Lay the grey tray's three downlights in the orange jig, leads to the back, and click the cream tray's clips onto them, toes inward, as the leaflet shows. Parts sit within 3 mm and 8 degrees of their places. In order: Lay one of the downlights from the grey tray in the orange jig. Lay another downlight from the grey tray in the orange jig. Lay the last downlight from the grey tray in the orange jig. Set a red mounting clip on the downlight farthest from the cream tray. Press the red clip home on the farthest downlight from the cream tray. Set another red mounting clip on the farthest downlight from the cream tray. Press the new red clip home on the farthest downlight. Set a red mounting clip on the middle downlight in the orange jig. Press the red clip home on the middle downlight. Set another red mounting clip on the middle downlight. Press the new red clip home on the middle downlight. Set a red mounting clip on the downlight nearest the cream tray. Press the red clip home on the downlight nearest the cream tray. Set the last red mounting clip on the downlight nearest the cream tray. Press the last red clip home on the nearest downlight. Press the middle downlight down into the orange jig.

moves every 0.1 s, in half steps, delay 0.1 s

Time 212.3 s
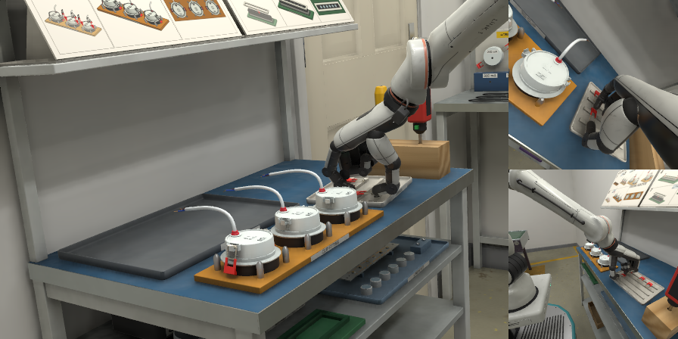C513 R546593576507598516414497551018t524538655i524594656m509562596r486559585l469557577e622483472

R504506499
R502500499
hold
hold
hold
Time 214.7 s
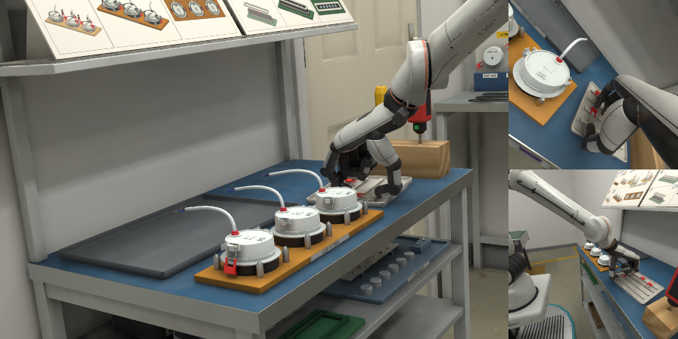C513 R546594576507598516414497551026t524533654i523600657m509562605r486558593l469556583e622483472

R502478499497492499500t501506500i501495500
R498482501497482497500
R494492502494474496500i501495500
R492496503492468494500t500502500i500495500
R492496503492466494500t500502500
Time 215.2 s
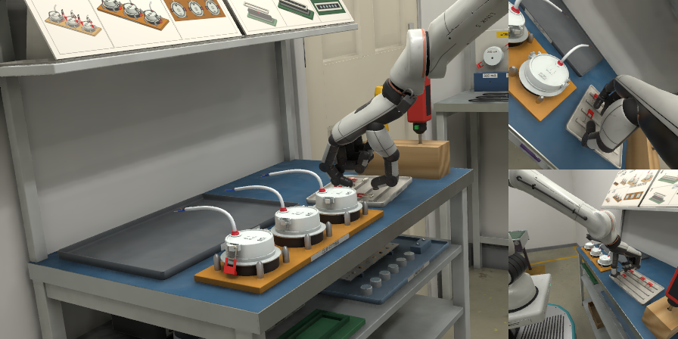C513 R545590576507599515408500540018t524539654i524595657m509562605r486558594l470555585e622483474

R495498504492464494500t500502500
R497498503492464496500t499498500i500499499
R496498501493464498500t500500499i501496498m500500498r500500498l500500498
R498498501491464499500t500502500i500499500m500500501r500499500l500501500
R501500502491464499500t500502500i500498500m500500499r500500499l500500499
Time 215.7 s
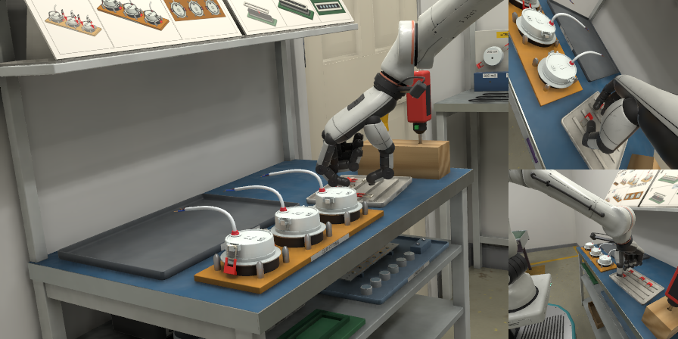C513 R543588577507599511400506507015t524539654i525591656m509562604r486558593l470555584e617485484

R501502502492464501500i499501501m500500501r500500501l500500501
R501502502492464503500i500501500
R503502501492464503500
R503502501494464500500
R503502501494464500500
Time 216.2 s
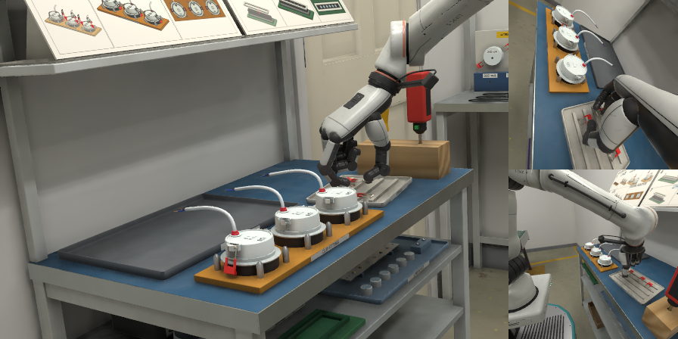C513 R542588577502600507404504472013t524542654i525591656m509561605r486557594l470556584e613488496

R503502501492464501500
R502502499492466501500
R500502500494464500500
R500500500494462502500
R501500502494464500500
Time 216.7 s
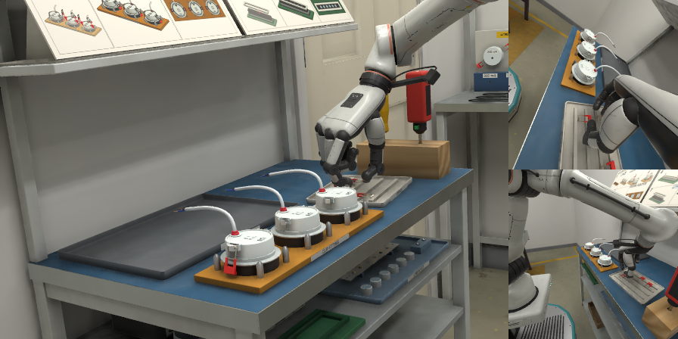C513 R542588578499600502421500438013t524542654i525591656m509561605r486557594l470556584e607494509

R501500502494464500500
R498502501494466500500
R497502499494470500500
R497500499496476499500
R500500500497486499500
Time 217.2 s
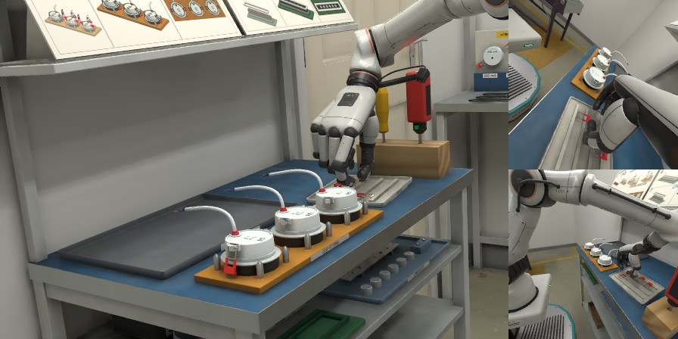C513 R542587578497600497442495419013t524542654i525591656m509561605r486557594l470556584e603500517

R501502497497494499500
hold
hold
hold
R507512496500502500500
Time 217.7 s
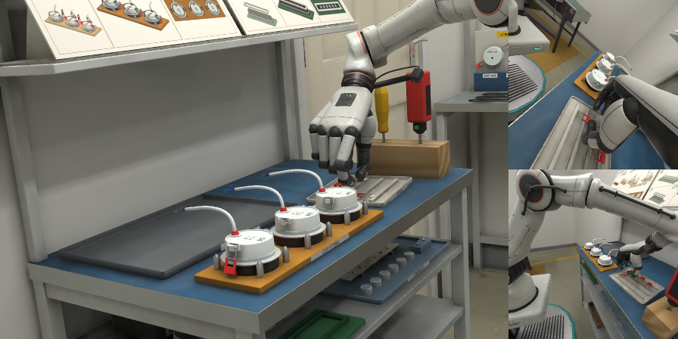C513 R541587578497600495448494415013t524542654i525591656m509561605r486557594l470556584e601502519

R510522492500504500500
R510526492
R507522496
R503518497
R502512499
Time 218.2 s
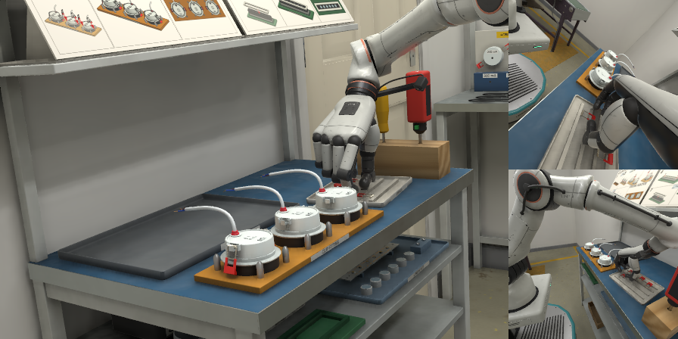C513 R543592577497600495446494416013t524542654i525591656m509561605r486557594l470556584e602502519

R501506497
hold
hold
Rt500505501i500495500
hold
Ri500495500
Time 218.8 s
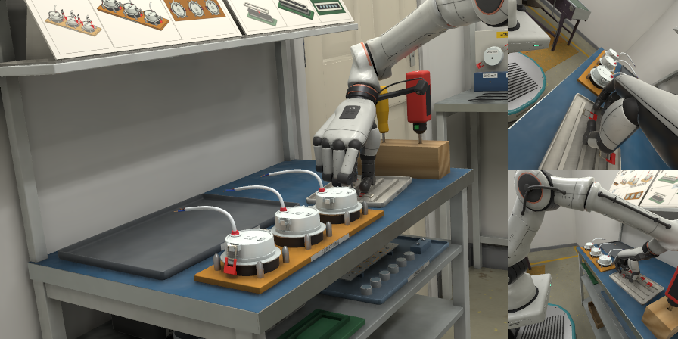C513 R543593577497600495446494416009t524544654i525589657m509561605r486557594l470556584e601502519

Rt501502500i501495500
Ri501495500
Rt500502500i500495500
Rt500503500i500495500
Rt500499500i500499500
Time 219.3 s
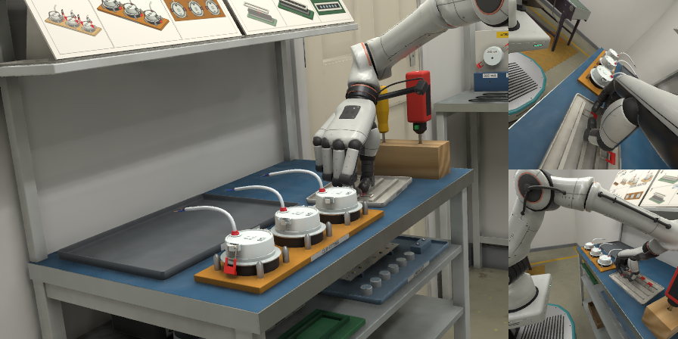C513 R543593577497600495446494416003t525548654i526583657m509561605r486557594l470556584e601502519

R502504499t500501499i500498498m500500499r499500499l501500499
Rt500502499i500497498m500500496r500500496l501500496
Rt500503499m500500495
Rm500500495r500500496l501501496
Rm500500495r500500496l500501496
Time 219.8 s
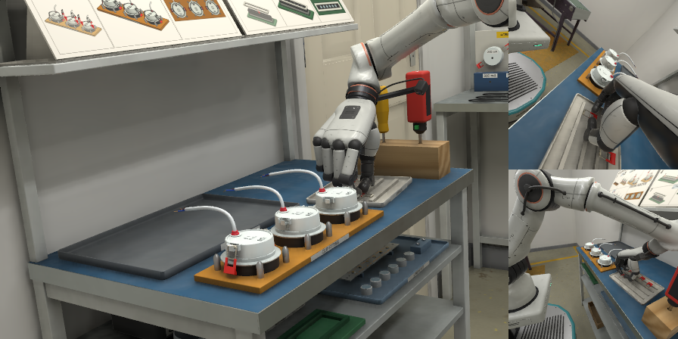C513 R543593577497600495446494416003t524548654i526582657m509561601r486557590l470556581e601502519

Rm500500496r500500496
Rm500501497r500501497l500501497
R503498497500502500500t500505499i501494498m500501497r499501498
R503488495502504499500t501507498i502493497m500501497r499501497l500501498
R500476487502508499500i501493497m500501496r500501497l500501497
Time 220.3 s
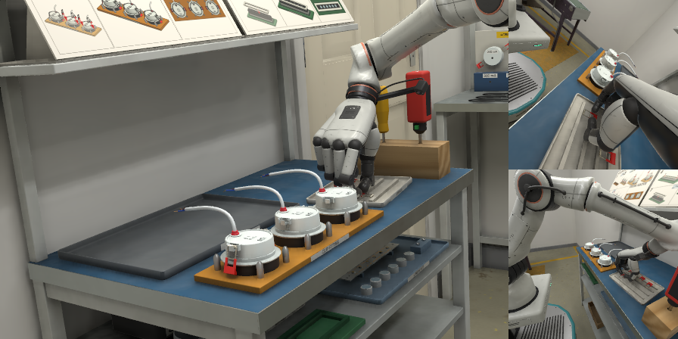C513 R543593577498600495446494416003t524547654i526582657m509562595r486558585l470557576e602502519

R495470479504516499500t501508497i501492497r500501497
R494468468505526496500m500501497r500502497l500501498
R493462460507532496500
R491458454508534497500
R488458453508536497500r499502499
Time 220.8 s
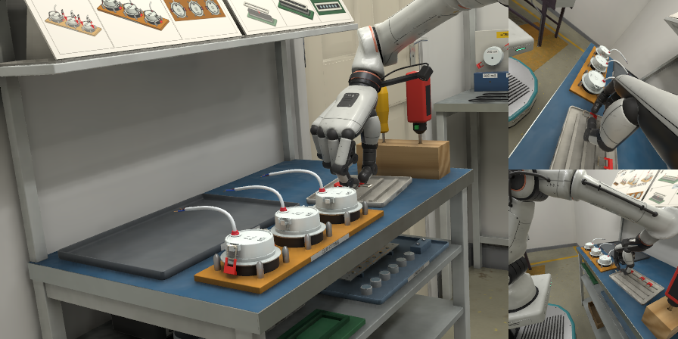C513 R542585571501600499431500427004t524547655i525581658m509564590r486560580l469559573e606494508

R488462451508536497500
R488466451508536499500
R486470452508536499500
R484474453508536499500
R483476451508536499500
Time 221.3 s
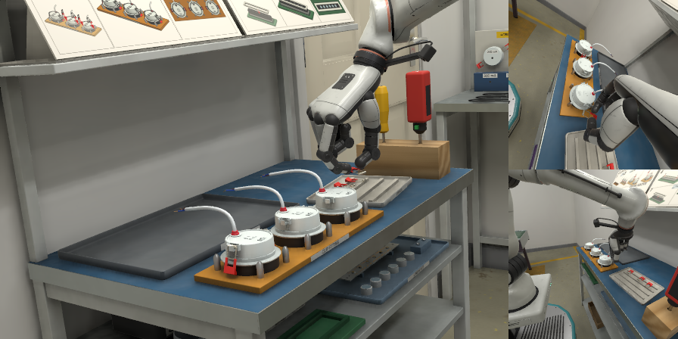C513 R538576559505600505411507455004t524547655i525581658m509564589r485561580l469559573e614485486

R483478451508536499500
R483482451509536501500
R482488453509536501500
R481490456508536504500
R480494460508534504500
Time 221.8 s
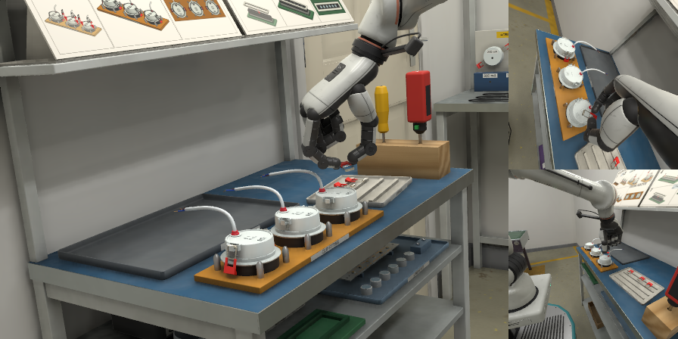C513 R533571547510599510401511490004t524547655i525581658m509564589r485561580l469559573e625483468

R482498464508536506500
R483502468506536506500
R482506470504536507500
R481512475504536507500
R482514477505536509500
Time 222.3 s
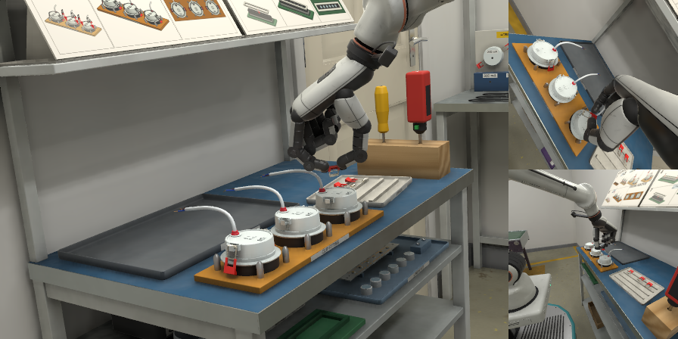C513 R527571538511599512403507524004t524547655i525581658m509564589r485561580l469559573e634484461

R483516480503536509500
R481518481503536509500
R481520481503534508500
R486522484503528508500
R492526490502518506500
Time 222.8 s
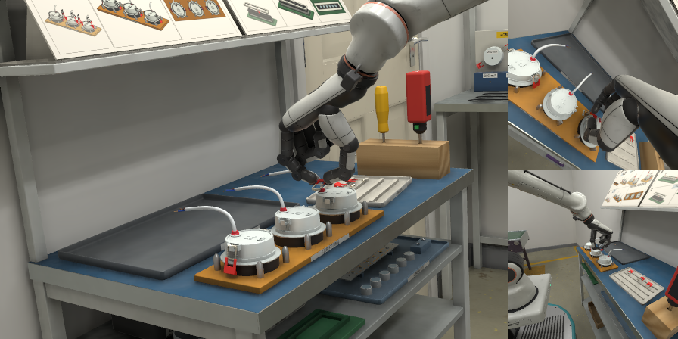C513 R522575534508599512417500555004t524547655i525581658m509564589r485561580l469559573e637484462

R496524495501510502500
R499512498
hold
hold
hold
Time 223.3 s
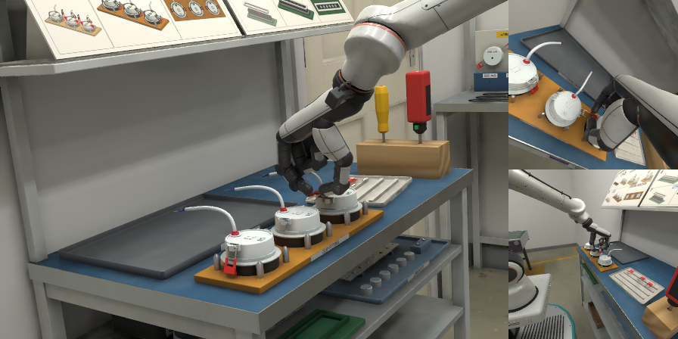C513 R520579532507599512422498563004t524547655i525581658m509564589r485561580l469559573e636484464

hold
hold
hold
R504500499
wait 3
R502502499
R500504500498498501500
R499504498
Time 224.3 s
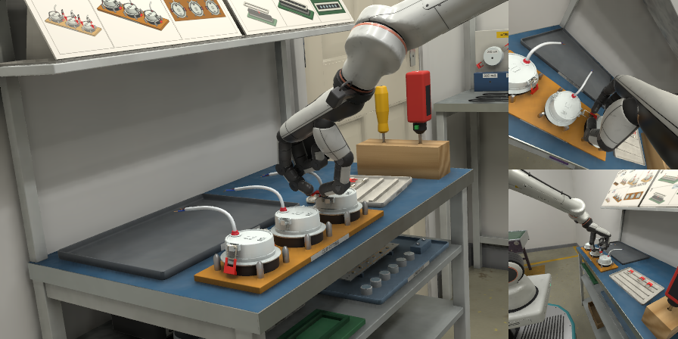C513 R520579533507599512422498563004t524547655i525581658m509564589r485561580l469559573e636484464

R499504498
R501504497498500501500
R502506499
R502506499
R502500499
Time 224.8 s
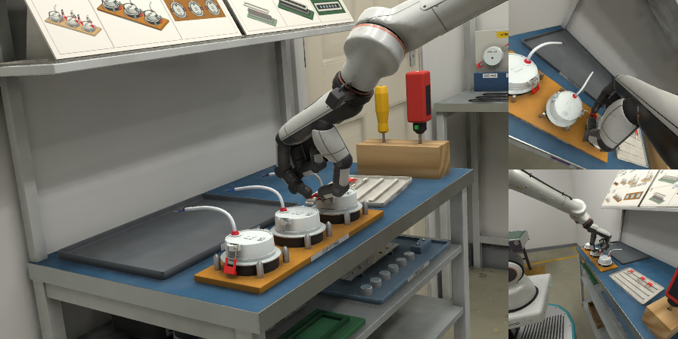C513 R520580532507599511422499562004t524547655i525581658m509564589r485561580l469559573e635484464

hold
hold
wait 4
R503500497
R503502495
hold
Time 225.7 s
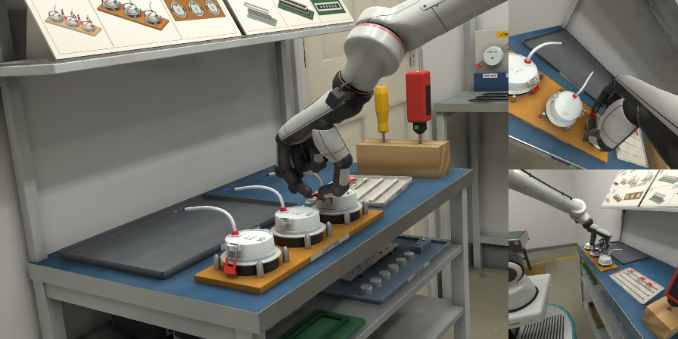C513 R520580532507599511422498562004t524547655i525581658m509564589r485561580l469559573e635484464

R501504497
hold
R501504497
R501504497
R504504499
